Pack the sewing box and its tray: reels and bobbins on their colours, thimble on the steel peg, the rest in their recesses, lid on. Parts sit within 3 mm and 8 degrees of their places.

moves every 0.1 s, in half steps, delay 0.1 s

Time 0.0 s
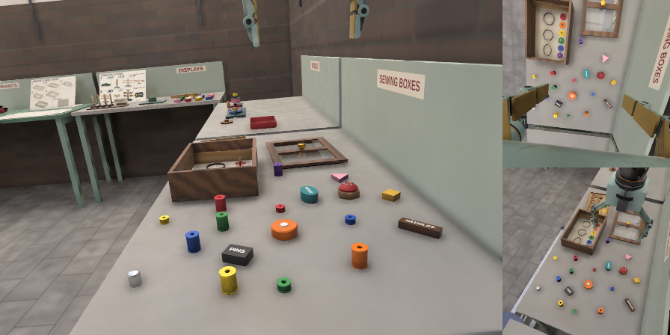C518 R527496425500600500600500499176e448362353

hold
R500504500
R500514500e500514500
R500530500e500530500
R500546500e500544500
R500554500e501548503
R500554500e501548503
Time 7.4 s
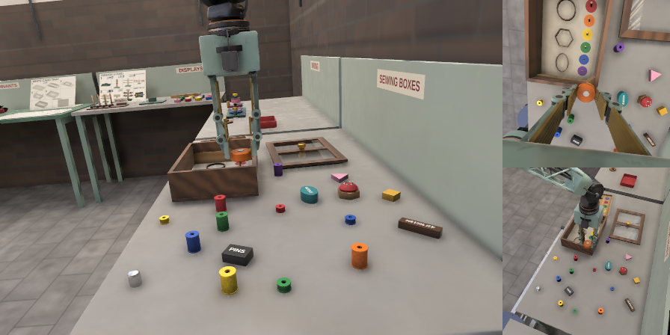C518 R489549443500600498600500499047e433394366

R459520609
R459520609
R459520611
R459522609
R459526609
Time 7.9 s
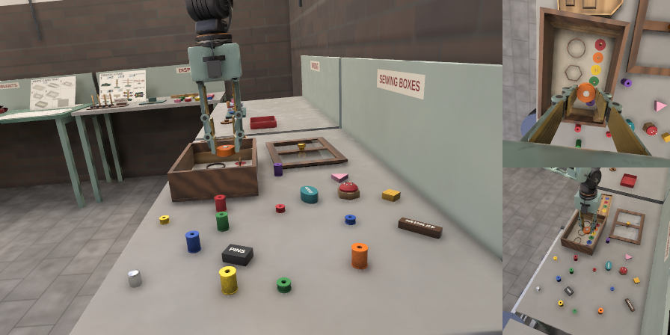C518 R478553471500600498600500499047e429405383

R460532607
R464540596
R470548581
R479550556
R489542530
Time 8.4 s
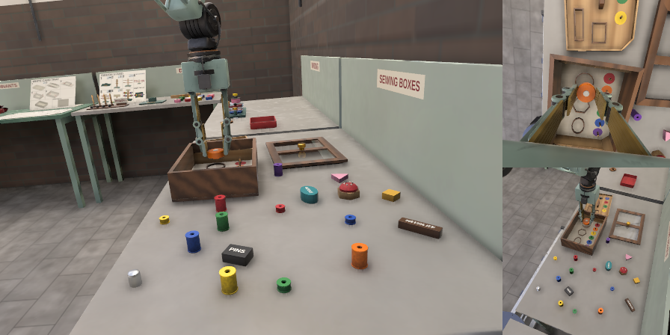C518 R468562494500600498600500499047e425421400

R498530512
R499518502
R500510500
hold
hold
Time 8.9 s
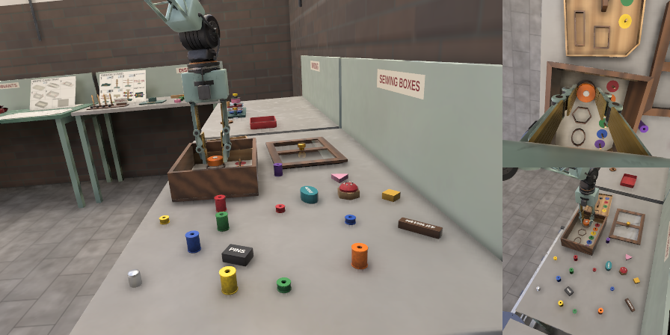C518 R467567497500600500600500499047e425425403

hold
R500502500
R497506501
R497510501
R498510499
R500510500
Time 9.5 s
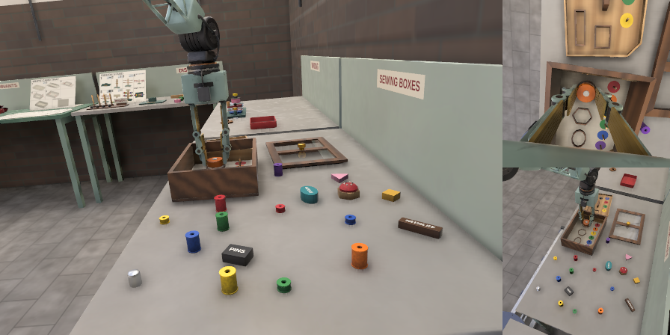C518 R467569497500600500600500499047e425425403

R500508500
R500508500
hold
hold
R500500500
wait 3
R500500500500500500516
hold
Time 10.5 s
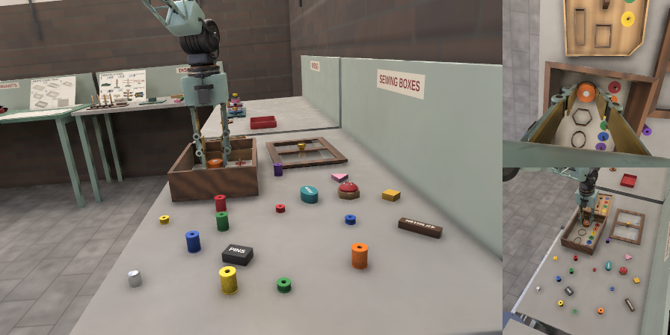C518 R467570497500600500600500499047e425426404

hold
hold
hold
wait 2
R500496500
R500488500
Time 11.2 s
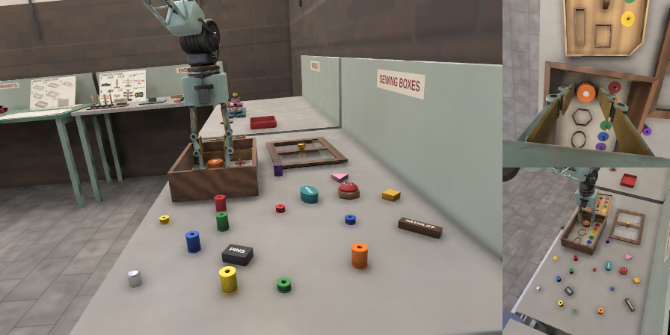C518 R467570497500600500600500499063e425426404

R500474500
R506454496
R516430487
R531418473500502500500
R553426456
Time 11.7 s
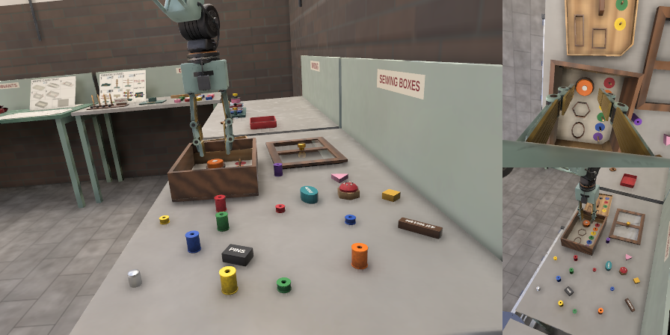C518 R469558495500600500600500499063e425422400

R571448441499502502500
R584470431499502502500
R587488428497504501500
R589502427
R589510429498502499500
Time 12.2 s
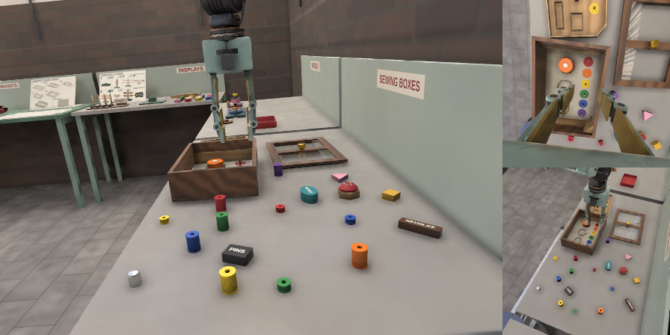C518 R488549480499600501600501497063e433413389

R588512426498502499500
R588512426
R588512426499502497500
R587512428499504497500
R588512426
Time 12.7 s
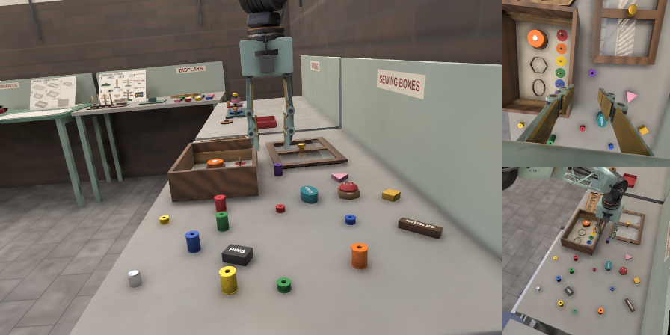C518 R511552461499600501600501495063e446412379

R587514428
R587514428498502499500
R587514428499504497500
R589518427
R582522430499502497500
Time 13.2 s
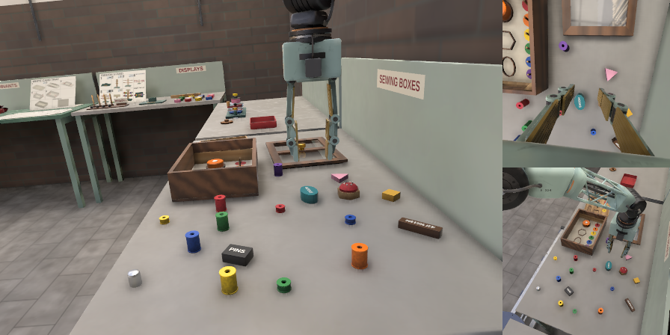C518 R534555443499600501600501492063e459415370

R571526441
R556530453
R537530471
R518524485
R506516496
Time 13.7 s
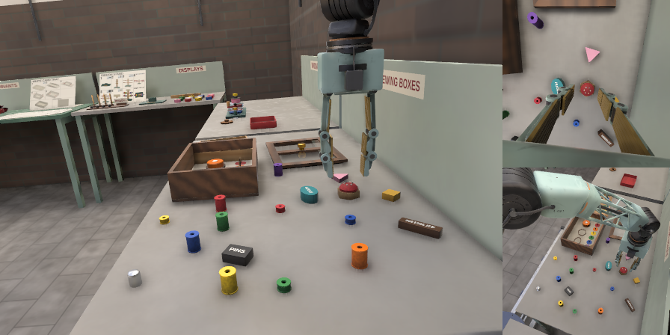C518 R549563431499600501600501492063e471421364

R501510498
hold
hold
hold
R499506502
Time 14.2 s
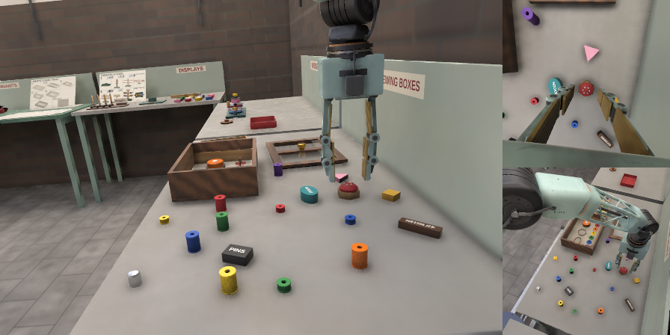C518 R549564431500600500600500492063e471421365

R497514501
R497526501
R500534500
R500534500
R500524500
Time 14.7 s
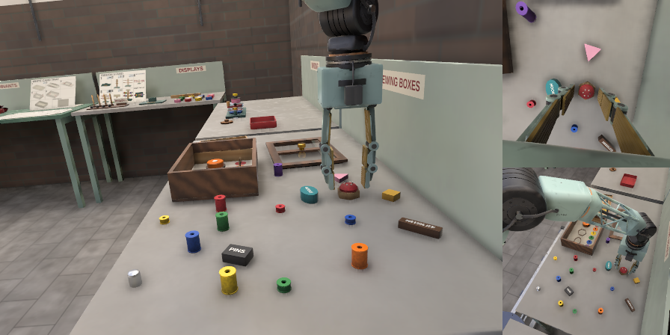C518 R549570431500600500600500492063e472423366

R500512500
R500508500
R500504500
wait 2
R500500500500500500472
hold
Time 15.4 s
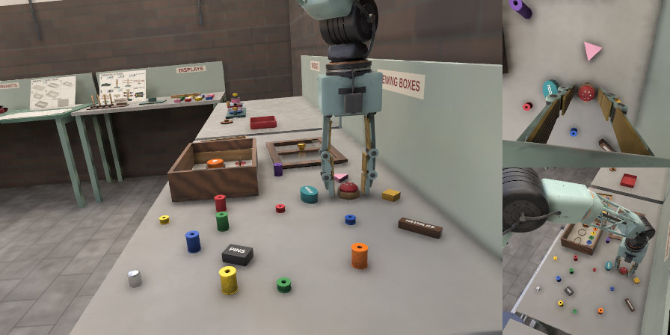C518 R549572431500600500600500492063e473425367

hold
hold
hold
hold
R500498500
R500494500
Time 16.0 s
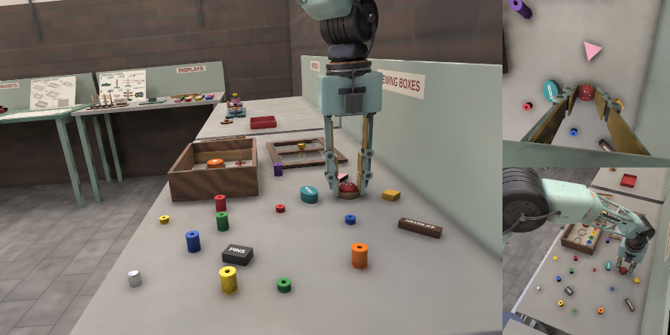C518 R549572431500600500600500492044e473425367

R500482500
R497466501500502500500
R483448511500504500500
R461432524500506500500
R435430537498508499500
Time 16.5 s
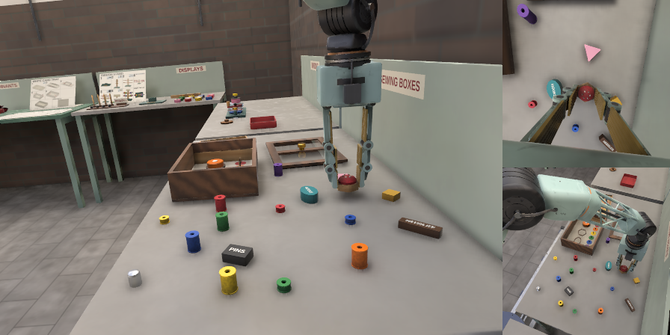C518 R548566431500600501600500490044e470421365

R416442548497512501500
R405462554497514501500
R403474560499516502500
R398480560499516502500
R398484560501516503500
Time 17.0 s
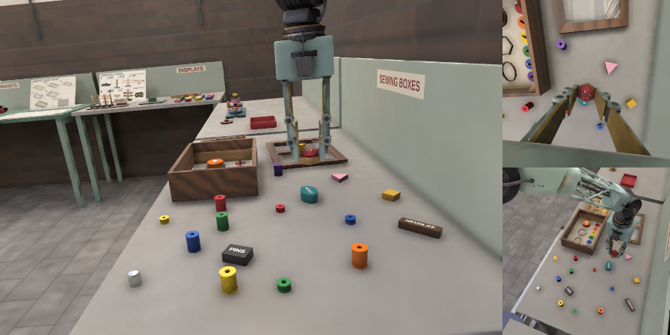C518 R527553443501600500598499480044e455410369

R399486558500516504500
R399488558500516504500
R399488558501516503500
R397488559501516503500
R397494559501514503500
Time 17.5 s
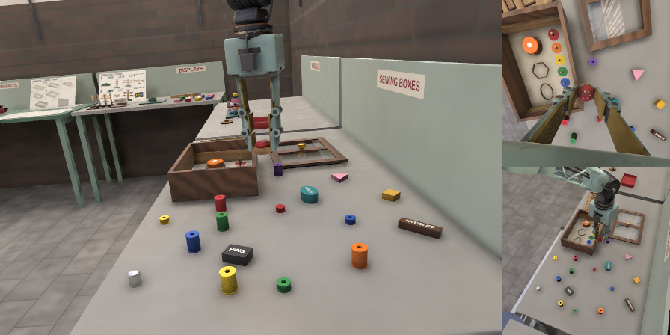C518 R501549458501600499594499465044e440405376

R398500560501514503500
R401516559501516503500
R407536555501516503500
R423558546501512503500
R448572532501508503500
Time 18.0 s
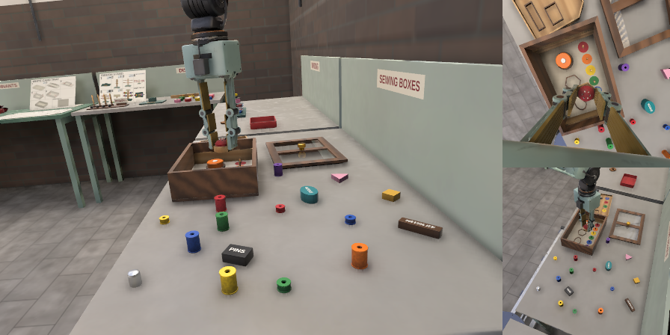C518 R475552472501600499588499452044e426405385

R470570517503506503500
R489554507
R497532501
R500516500
R501508498
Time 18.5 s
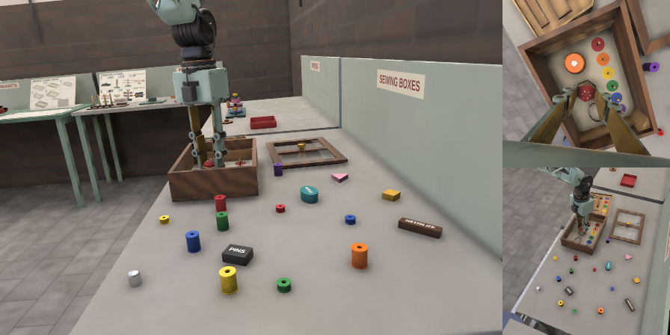C518 R467566477500600500586500448044e425412392

hold
hold
hold
R500504500
R500506500
R500510500
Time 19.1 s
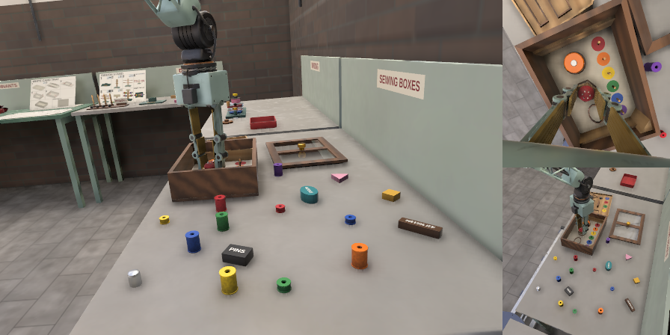C518 R467567477500600500586500448044e425412392

R501510498
R501510498
R500508500
R500506500
hold
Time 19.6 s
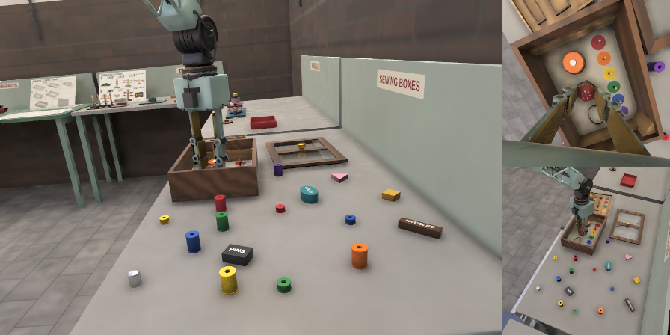C518 R467570477500600500586500449044e426413393

R500502500
hold
hold
R500502500500500500512
hold
hold
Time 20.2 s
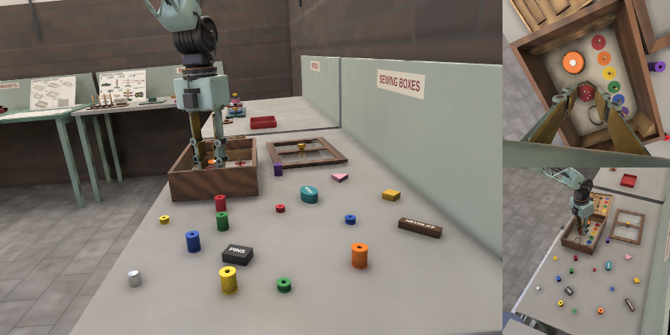C518 R467570477500600500586500448046e426413393

hold
R500498500
R500494500
R500484500
R500470500
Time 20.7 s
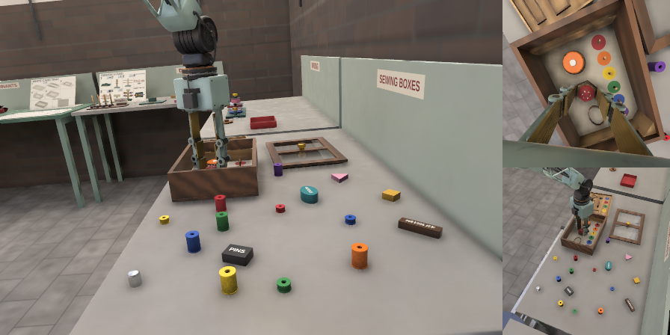C518 R467569477500600500586500448056e426413393

R502450501
R503426499498496499500
R510416491498492499500
R519426484500486500500
R538454472500482500500
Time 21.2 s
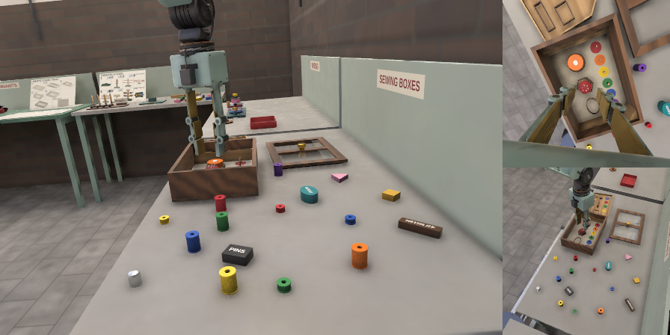C518 R468554476500600500588500452056e423406387

R554480458499480502500
R569498447497476501500
R581502437498474499500
R586500430500472500500
R589500429500472500500
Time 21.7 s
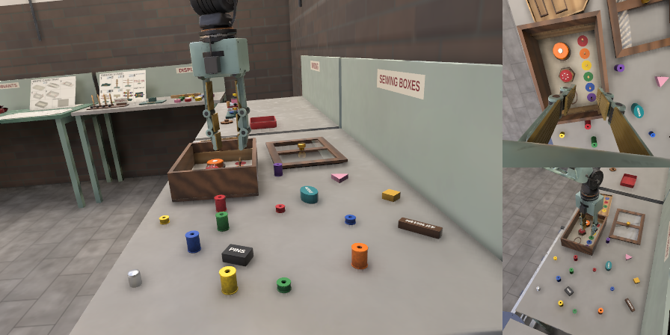C518 R484550463500600500596500471056e430403379

R589504429498470499500
R588504430498470499500
R589506429499470497500
R589510429499472497500
R585518432499472497500
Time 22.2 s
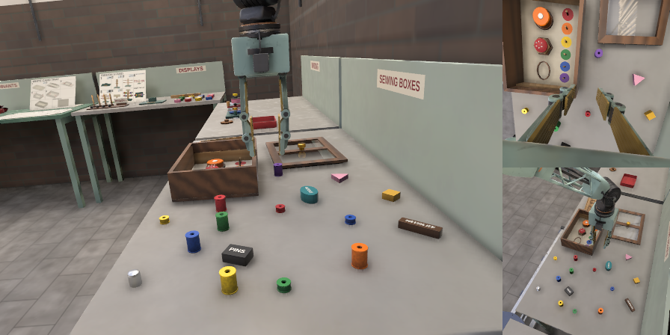C518 R510551444499600501600501500056e446402368

R585530433499472497500
R570544443499476497500
R553556456497482497500
R533556474497490497500
R515544489
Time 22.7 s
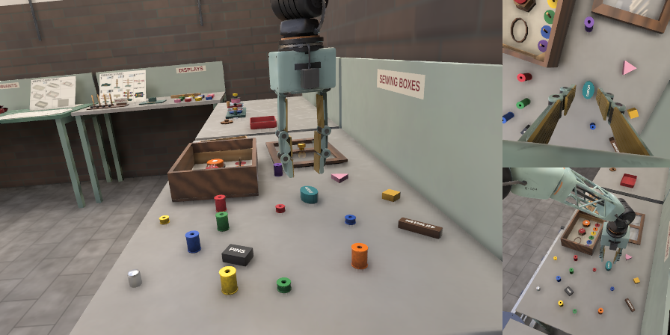C518 R526561431499600500598501518056e456407364

R503528497
R500516500
R500506500
hold
hold
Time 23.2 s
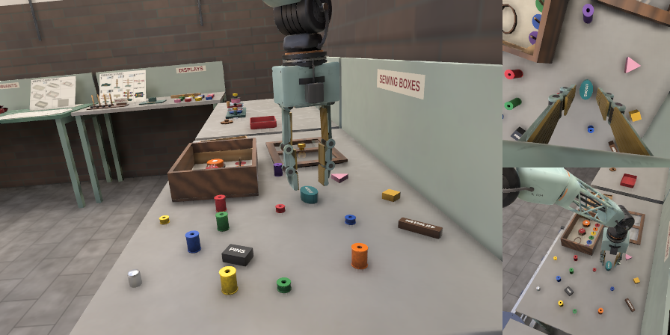C518 R527566430500600500598500519056e459410365

R500508500
R500516500
R500528500
R500528500
R500524500
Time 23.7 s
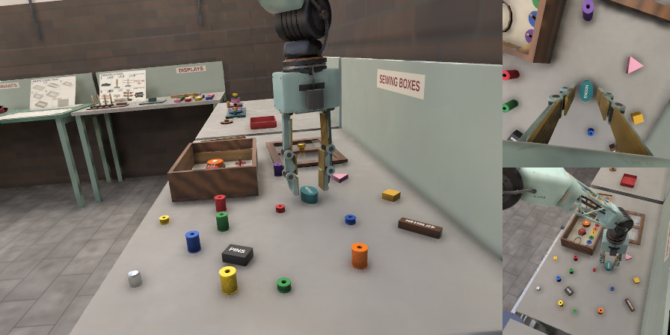C518 R527570431500600500598500519056e460412367

R500514500
hold
hold
hold
R500500500500500500472
hold
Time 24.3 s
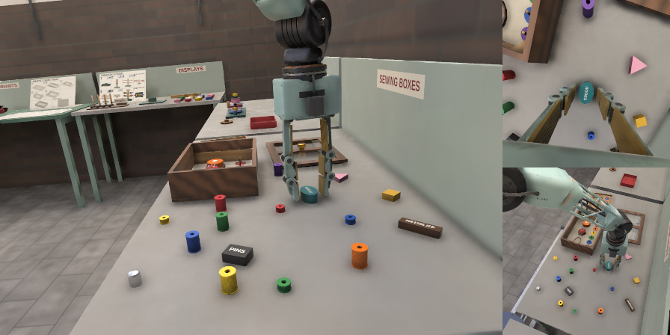C518 R527572431500600500598500519056e461413367

hold
hold
hold
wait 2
R500496500
R500490500
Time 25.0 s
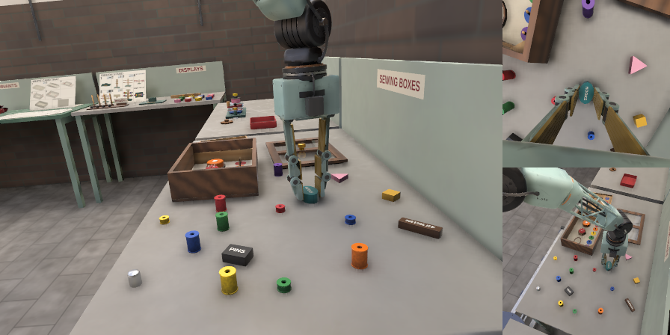C518 R527572431500600500598500519037e461413367

R497478501
R495464502
R482444508500502500500
R464430516500504500500
R439426526499506502500
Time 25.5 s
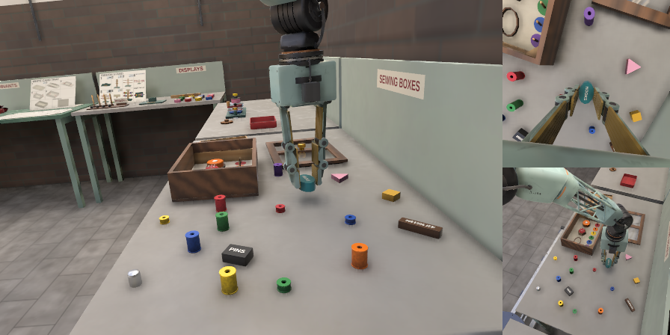C518 R525563431501600500598499518037e458409365

R423436535499508502500
R412446540499508502500
R407456544499508502500
R405464543499508504500
R404470545499508504500
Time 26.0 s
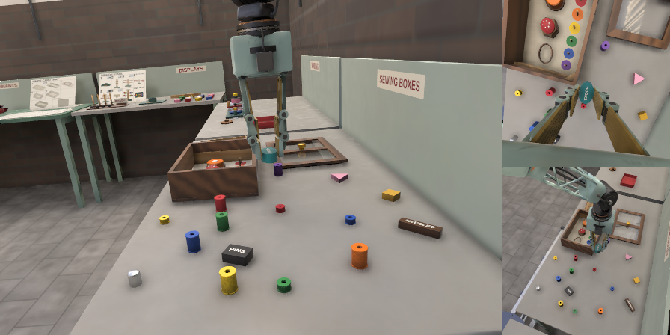C518 R501548442501600500599499510037e439397366

R402478545499508504500
R400486546501508503500
R402504545501508503500
R405524543501508503500
R420556536501508503500
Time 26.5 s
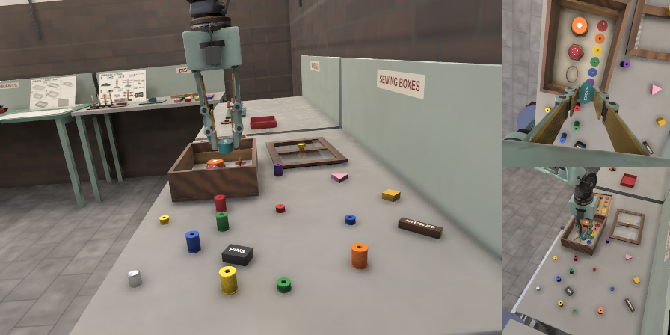C518 R478545451501600500600499504037e427393369

R438576528501508503500
R464582516
R482574508
R495554502504502501500
R500536500
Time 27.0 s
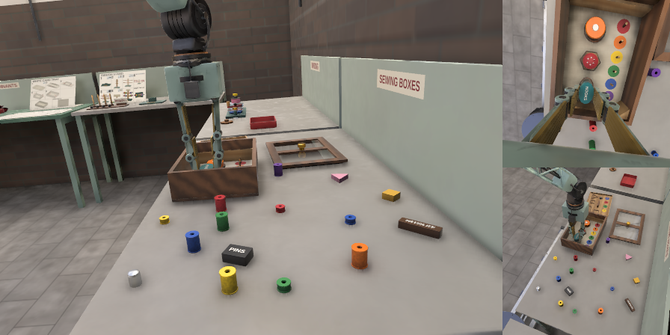C518 R467563457500600499600500499037e424400379

R499518497
R500510500500500500500
hold
hold
hold
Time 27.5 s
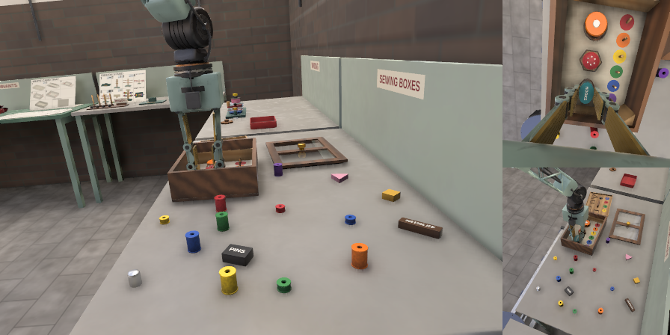C518 R467567457500600500600500498037e425402381

R500502500
R500506500
R500508500
R500510500
R500508500
R500508500
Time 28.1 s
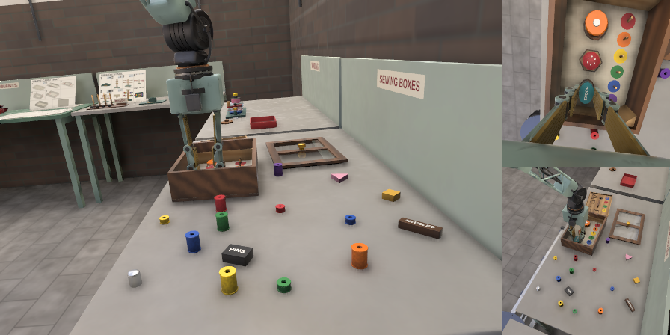C518 R466569457500600500600500498037e426402382

R500506500
hold
hold
R500502500500500500510
R500502500500500500508
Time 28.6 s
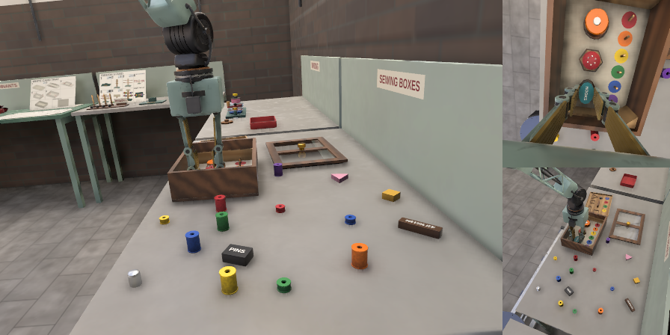C518 R466570457500600500600500498038e426403382

hold
hold
R500498500
R500494500
R500486500
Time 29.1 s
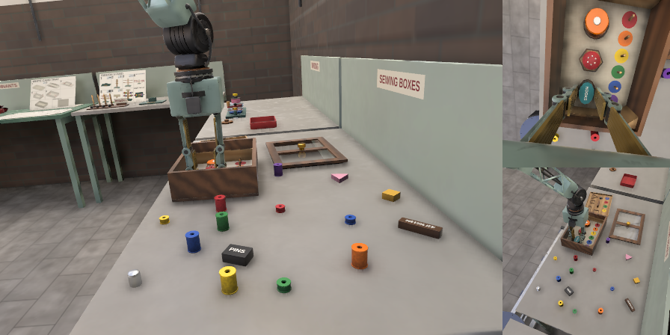C518 R466570456500600500600500498045e426403382

R502474501
R501454498
R503432493
R507420477
R514422456
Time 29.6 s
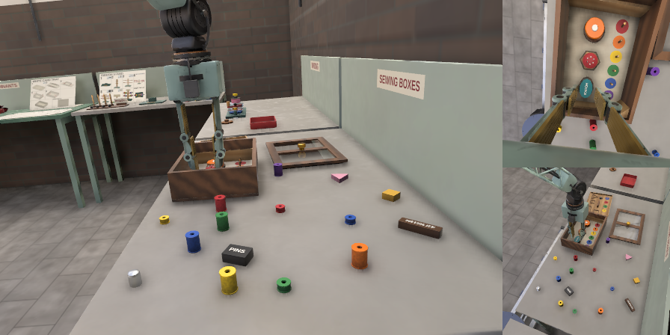C518 R467558456500600500600500498045e424398378

R519444432
R524474413
R528508404
R529532404
R524546419
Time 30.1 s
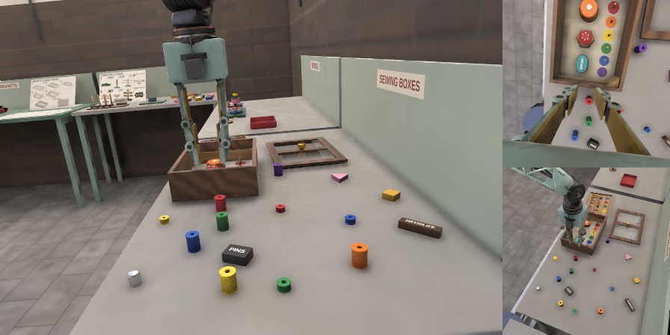C518 R473551436500600501600500498045e424388363

R518554441
R510550467
R506540485
R501524496
R500512500
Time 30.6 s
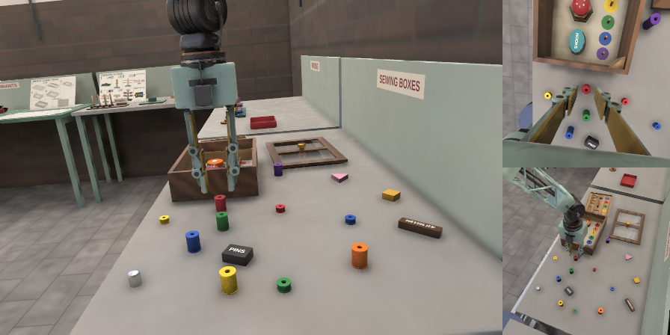C518 R477562425500600500600500498045e430389361

R500506500
hold
hold
hold
R500508500500500500497
R500516500
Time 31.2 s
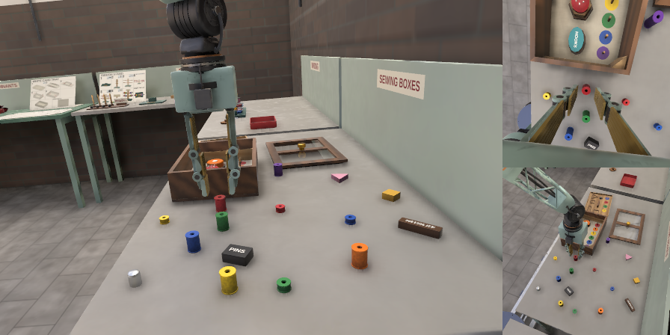C518 R477564425500600500600500498045e430390362

R500526500
R500528500
R500524500
R500514500
hold
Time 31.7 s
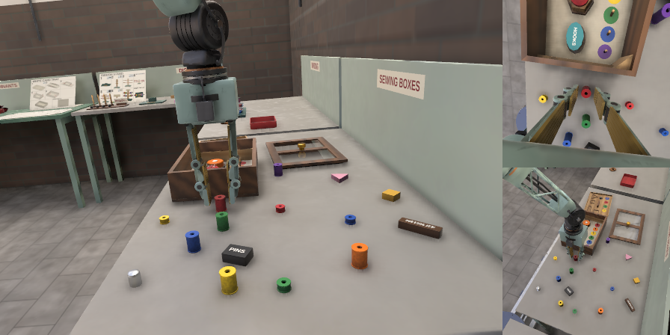C518 R477569425500600500600500498042e432393365

hold
hold
R500500500500500500473
hold
hold
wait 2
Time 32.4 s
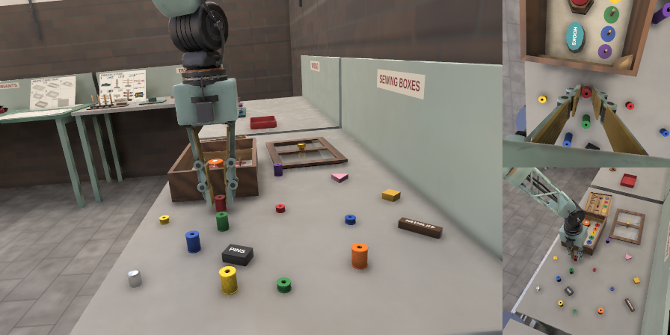C518 R477570425500600500600500498025e433393365

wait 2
R500496500
R500490500
R500476500
R501460503
R500434511
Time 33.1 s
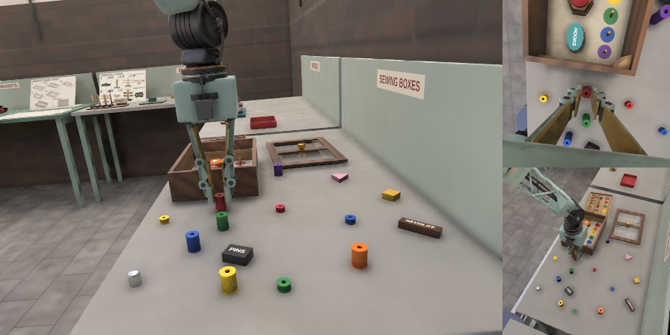C518 R477567425500600500600500498024e431391363

R502416522
R506410547
R510422570
R514448593
R516472606
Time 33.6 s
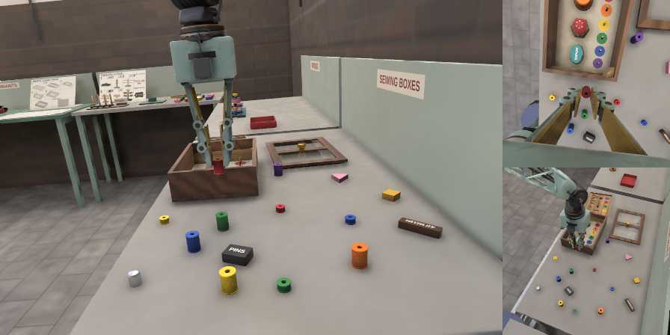C518 R478548434500600500600500498024e426387360

R517498615
R516512617
R516522617
R517528613
R517528615
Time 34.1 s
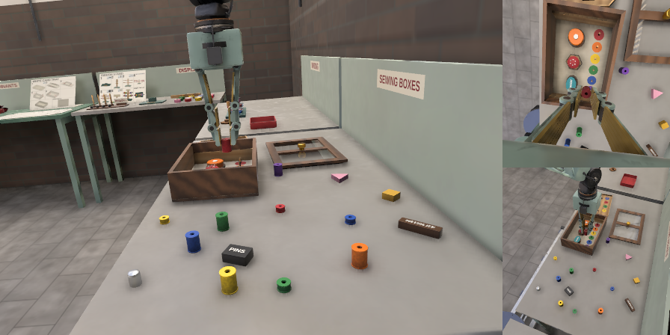C518 R481546462499600498600501498024e429400377

R517530615
R517532613
R516538611
R513542597
R512542577
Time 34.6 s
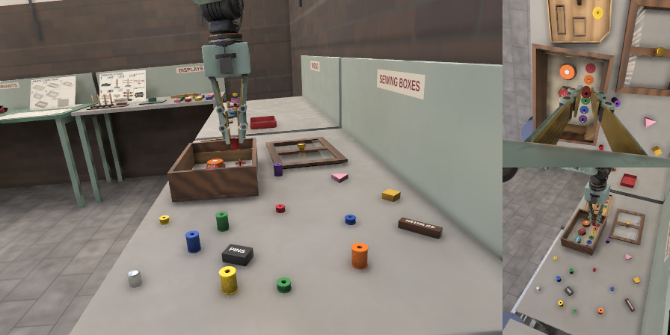C518 R484552490499600498600501498024e433422396

R507538550
R505532527
R500522511
R501514503
R500506500
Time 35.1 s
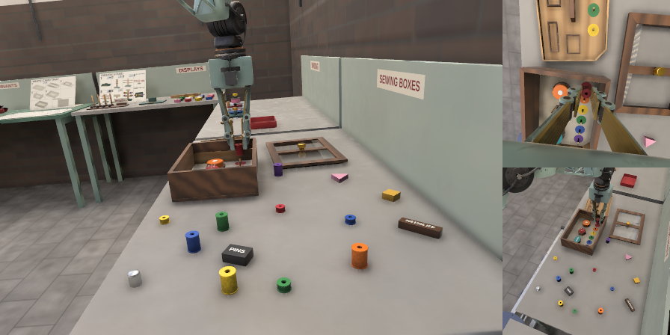C518 R486561502500600499600500498024e435434405

hold
hold
R500502500
R500506500
R500508500
R500510500
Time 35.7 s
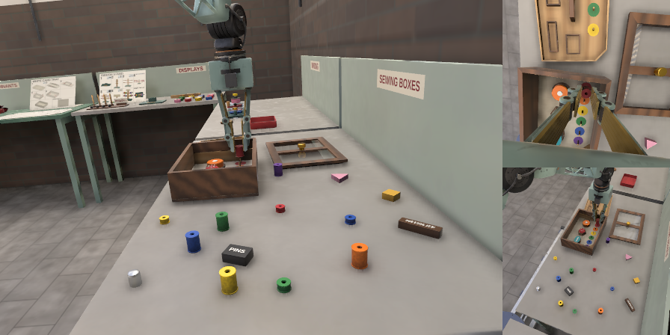C518 R486562502500600500600500498024e435434405

R500510500
R500510500
R500510500
R500510500
R500510500
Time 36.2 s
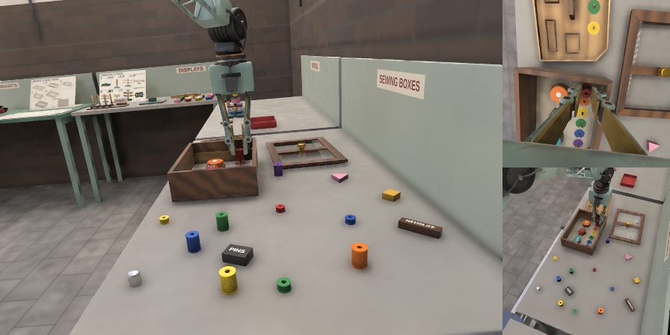C518 R486565502500600500600500498024e435435405

R500510500
R500510500
R500510500
R500508500
R500504500
